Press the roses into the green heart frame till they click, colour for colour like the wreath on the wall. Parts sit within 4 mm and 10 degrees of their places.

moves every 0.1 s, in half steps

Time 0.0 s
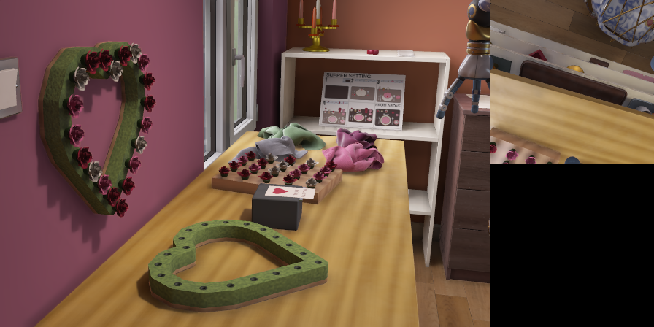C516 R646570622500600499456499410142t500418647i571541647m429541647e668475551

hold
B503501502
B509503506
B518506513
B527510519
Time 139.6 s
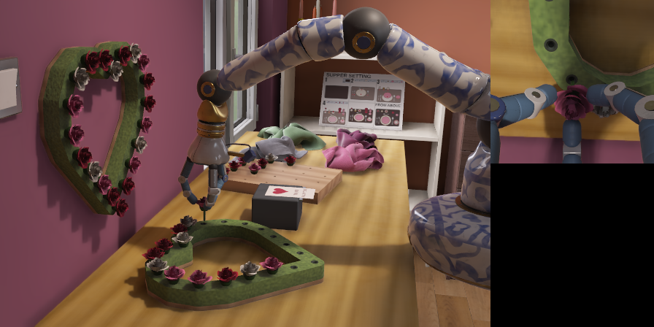C516 R480609566491600502433495426031t500476646i520512646m480511646e556516540

hold
R500500500
hold
R498502501
R497504503
R497514503
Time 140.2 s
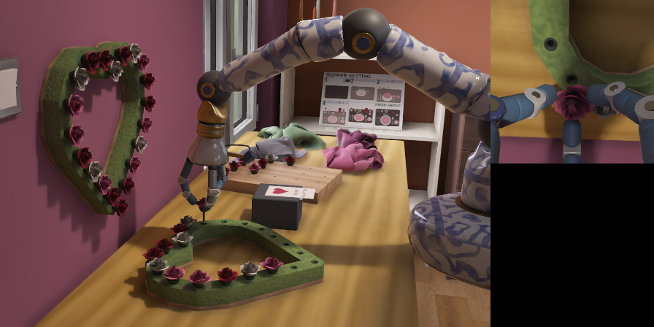C516 R479609567491600502433495426031t500476646i520512646m480511646e555517540

R499526502i496496498
R500526500
R502514499
hold
hold
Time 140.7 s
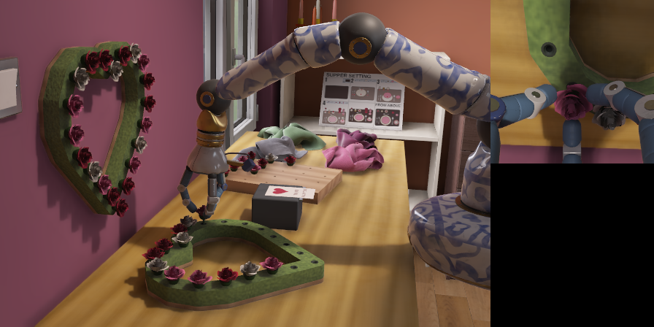C516 R479614567491600502433495426031t500476646i521511646m480511646e554519540

hold
R498510501t500502499i498499499m502499499
R498520501t500499500i499500500m501500500
Ri501501500m499500500
R500500500t500498500i501501500m498501500
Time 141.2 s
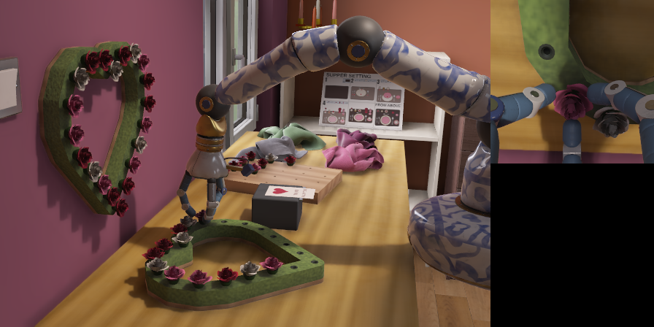C516 R479616567491600502433495426033t500475646i522511646m479512646e554520540

R502486499t500498500i502501500m498501500
R500478500
R500482500m498501500
Rt500499500i502501500m498501500
Rt500499500i502502500
Rt500499500
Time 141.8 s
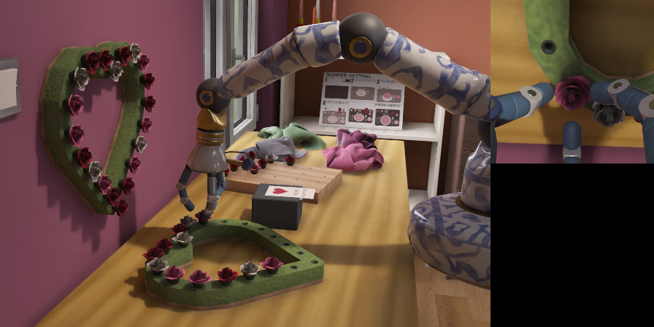C516 R479613567491600502433495426039t500472646i524513646m476513646e554519540

Rt500502501i498500501m501500501
R500494500t500508501i493496501m506497501
R500488500t500511500i490495500m510495500
Ri490494500m510494500
Rt500507497i492496496m508495496
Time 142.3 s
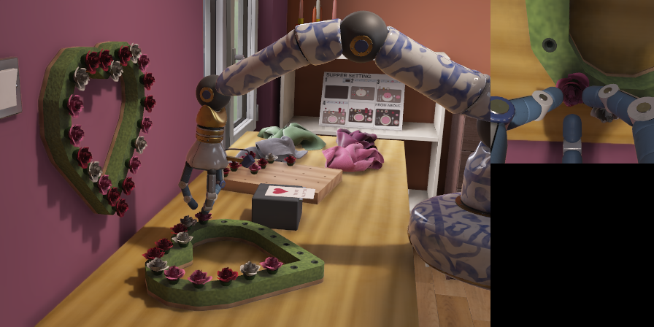C516 R479611567491600502433495426019t500483646i515509647m485509647e555518540

R500508500t500502500i498499500m501499500
R500518500t500502500i496498499m503498499
R500526500t500507497i490494495m510494495
R498532501t500504499i494496498m506497498
R497534503i494496498
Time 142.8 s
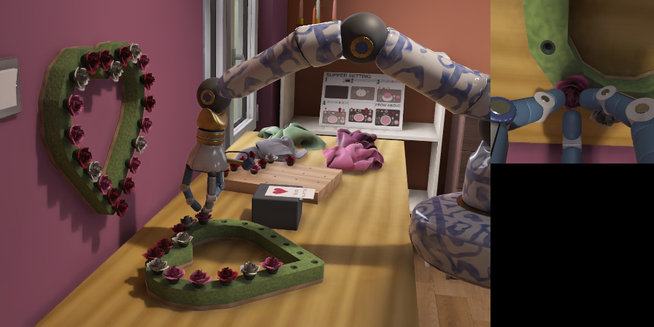C516 R479613566491600502433495426013t500485645i513508645m489506644e554519540

Rt500503499
hold
hold
R499508502t500501500i496497499m501500500
R499484502t500493501i505502501m493505502
R499466502t500483501i514508501m483510502
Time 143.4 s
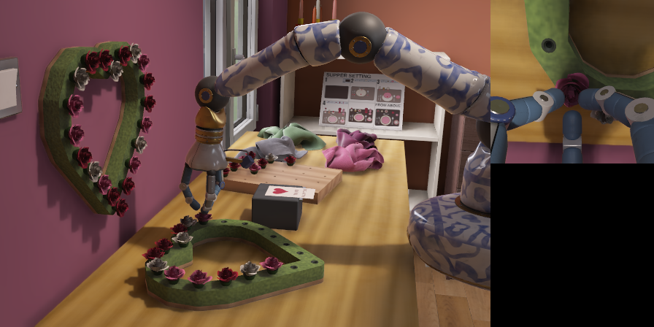C516 R479611567492600501433495426018t500481646i514508645m487508645e555518541

R502454499t500481501i518510502m480511502
R502460499i514508501
R500466500
R500480500
hold
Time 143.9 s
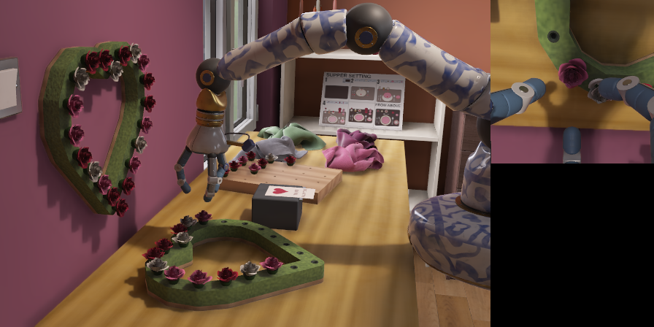C516 R479603567491600502433495426055t500465647i531518647m469517647e557514540

hold
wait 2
B500495500
B500486500
B500476500
R501500504500500500500 B500467500
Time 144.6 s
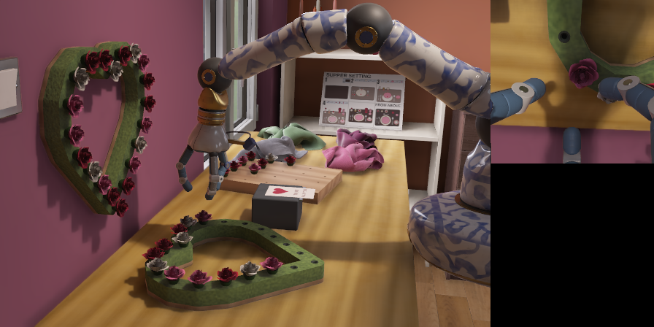C516 R480603571491600502433495426055t500465647i531518647m469518647e558514545

B500458500
B500450499
B500444499
B500441499
B500439500
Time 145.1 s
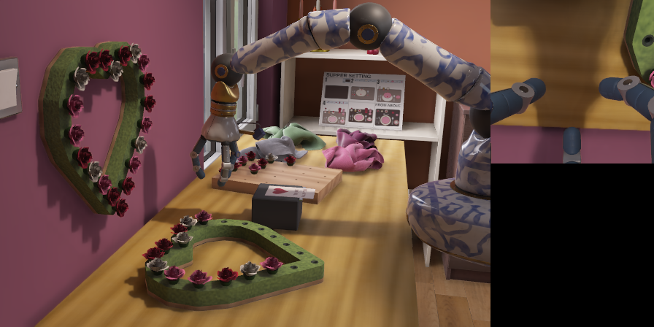C516 R487603597491600502433496426055t500465647i531518647m469518647e565514571

R500500500 B500438500
B500438500
B500442499
B500446499
B500452500
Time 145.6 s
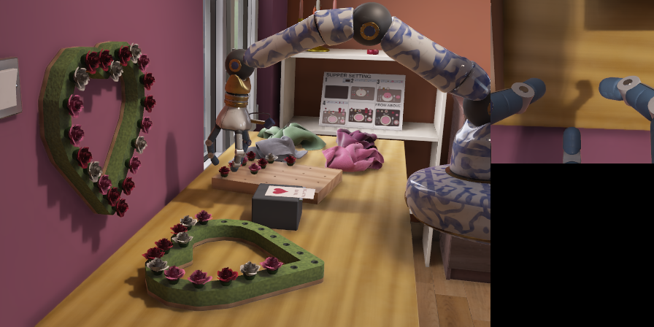C516 R495603627491600502433496426055t500465647i531518647m469518647e572514601

B500459500
B500468500
B500478500
B500488500
hold
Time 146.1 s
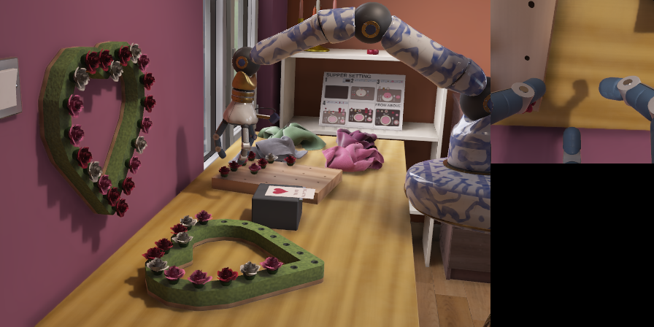C516 R498603642491600502433495426055t500465647i531518647m469518647e576514616

hold
hold
hold
hold
hold
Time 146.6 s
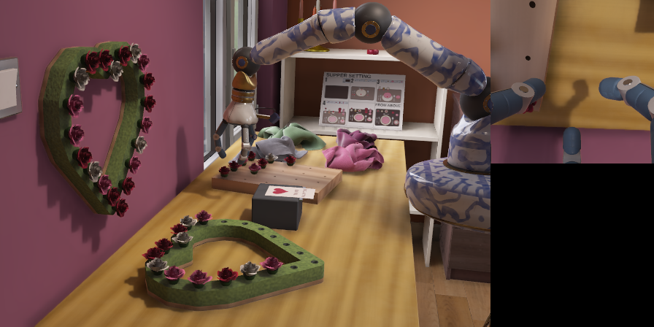C516 R498603642491600502433496426055t500465647i531518647m469518647e576514616

R514500517500508500500
R528502535500514500500
R543502551500522500500
R550502560500526500500
R557502568500530500500
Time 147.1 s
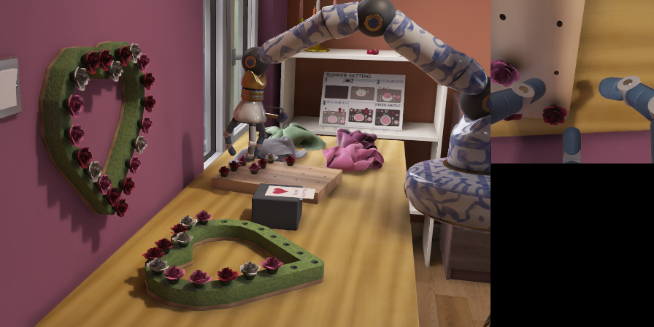C516 R506603652491600503423495436055t500465647i531518647m469518647e579510618

R561504575500532500500
R562504577500534500500
R562502577499534498500
R564504578499534498500e510490520
R564504578500534500500
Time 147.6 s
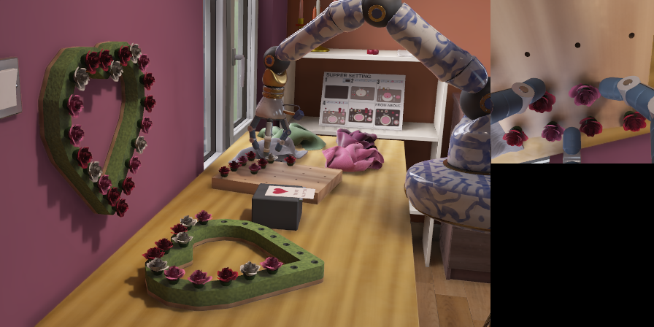C516 R522604672493600505408495462055t500465647i531518647m469518647e584505625

R564506578502534499500
R562508577502534499500
R554514567499530498500
R544518555500524500500
R530522535500516500500
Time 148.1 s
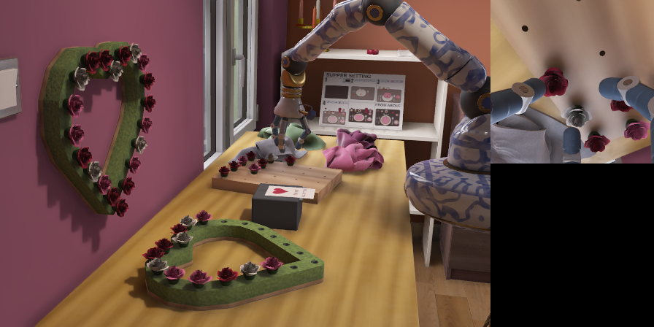C516 R537607690495600507401495489055t500465647i531518647m469518647e586505632

R517522520502510499500
R509516508
hold
R500500500
hold
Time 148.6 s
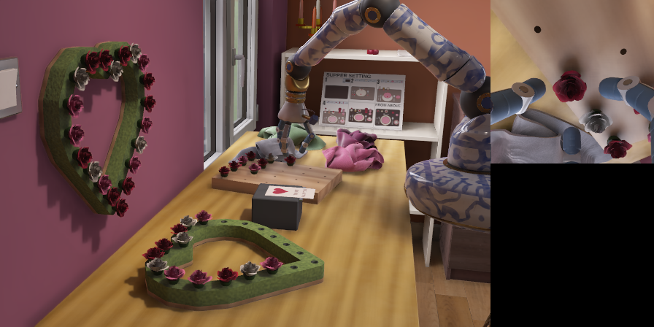C516 R539611692495600508400496494055t500465647i531518647m469518647e585506633

hold
hold
R502516499t500506500i495497500m506497500
R502532499t500511500i490494500m510494500
R502534499t500512500i489494500m511494500
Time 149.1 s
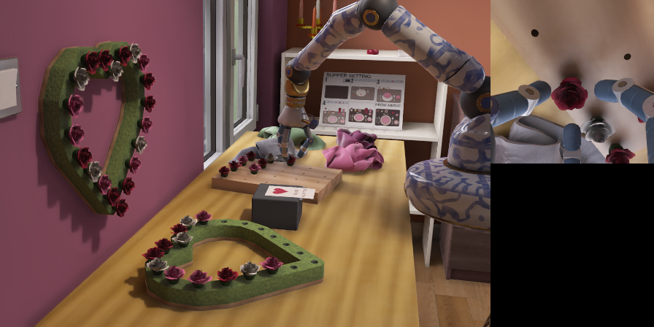C516 R539615692495600508400496493041t500472647i525514647m475514647e584507634

R500526500t500503499i495498498m505497498
R502518499t500501500i498499500m502499500
R500512500t500502499i498498499m503499499
Rt500506498i493496498m507496498
Rt500504499i495497499m505497499
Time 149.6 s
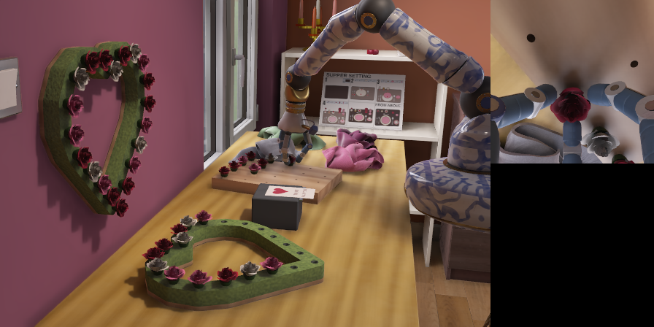C516 R540618692495600508400496493031t500476646i521512646m480512646e583509635

R500498500m504498499
R500492500t500504499
R500472500i496498498m504498498
R500452500m504497498
R499430496e517472482
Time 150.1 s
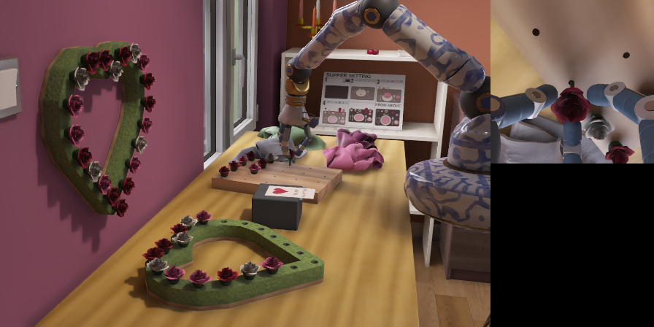C516 R539613692495600508400496493031t500476646i520512646m480512646e585507634

R495416489500498500500e521468474
R483422459500496500500e520468462
R472442429500492500500t500504499i495497498m505497498
R463468407499488498500t500505499i494496498m506497498
R460488397497488499500t500504499i495497498m505497498
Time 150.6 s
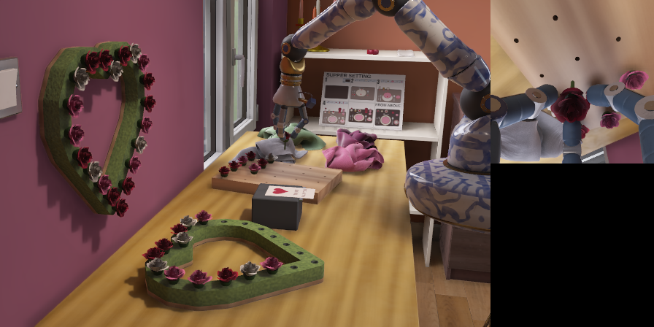C516 R533596677495600507401496487030t500477646i520512646m480511646e590499624

R458500394498488501500t500503499i496498499m504498499
R456502392500488500500
R456500392500488500500
R457500394498488501500e495504449
R458498394498488501500
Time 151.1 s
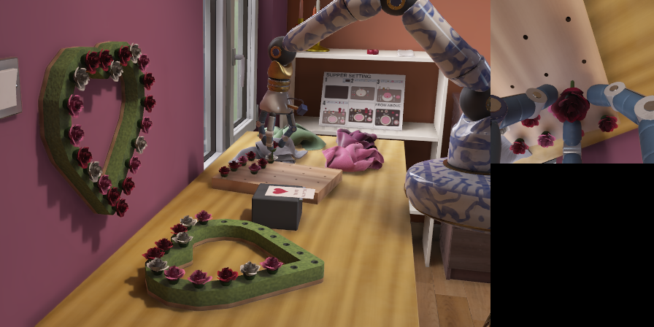C516 R522596649494600506403495476031t500477646i520512646m480511646e590498611

R458500394500488500500
R458500394500488500500
R456500392498488501500
R458500394498488501500
R458500394498486501500
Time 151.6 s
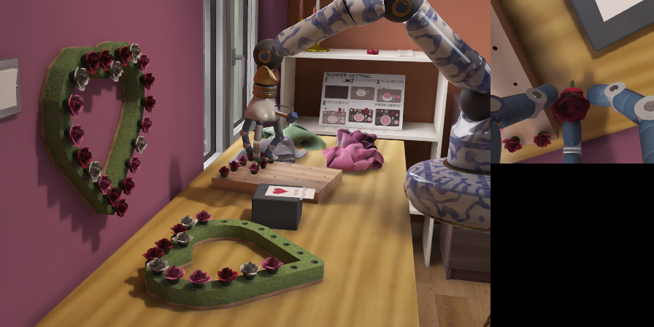C516 R511596621493600506406496466031t500477646i520512646m480511646e588501600

R458500394500486500500
R458500392500488500500e484534455
R458500394498488501500e482538455
R458500394498488501500e480542462
R458500394498488501500
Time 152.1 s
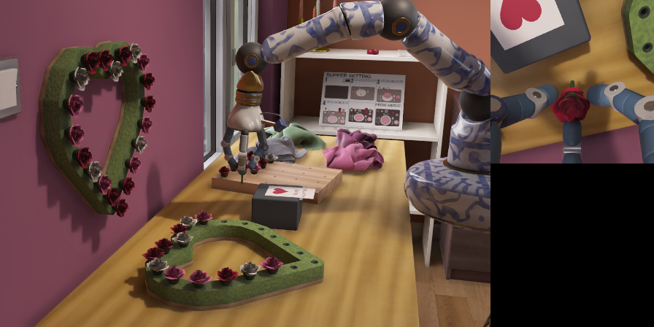C516 R500596593493600505411496455031t500477646i520512646m480511646e583511589

R459502395498488501500
R459510395499488503500t500504499i495496498m505497498
R461522403501488502500t500505498m506497497
R473540433500492500500i494496497m506496497
R485552467498496501500
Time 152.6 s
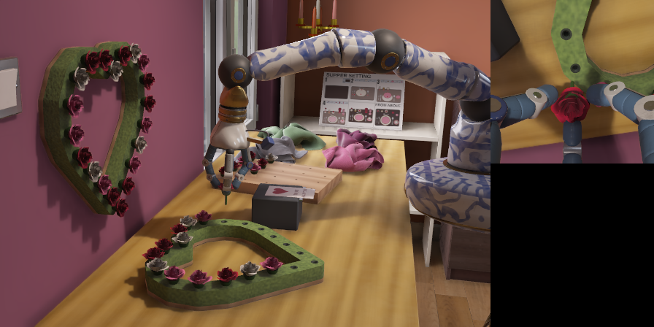C516 R492602570493600505415497448030t500477646i520511646m481511646e575528582

R495548489
R499534496t500503499i496498499m503498499
R500516500
R501506502
hold
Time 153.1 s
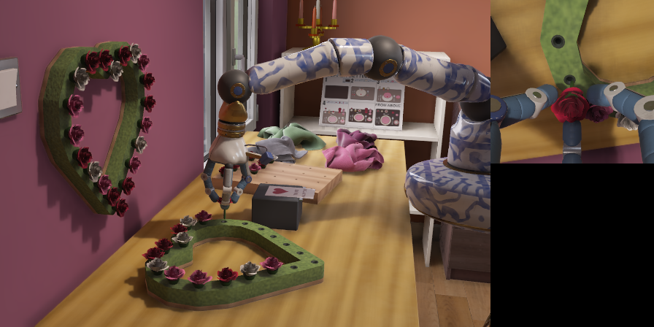C516 R491609569493600504415496447030t500477646i520512646m480511646e574532582

hold
R499502504
R500508506
R499520504
R501528502
R501520502
